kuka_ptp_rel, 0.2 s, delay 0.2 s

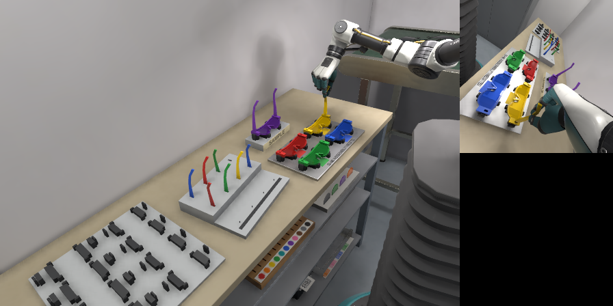R joints 24 53 77 83 -94 -69, 437 -485 137, 0 -3 -100, 43 90 -3, 0, tips 16 38 124, 17 52 126, 6 45 63, -10 43 56, -22 42 51. Torso joints 433. Base. Camera 236 723 697, 39 -73 -56, -90 -42 -9

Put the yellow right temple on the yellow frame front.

PTP_REL {A1 0.14, A2 0.36, A3 0.39, A4 0.36, A5 -0.25, A6 0.44}
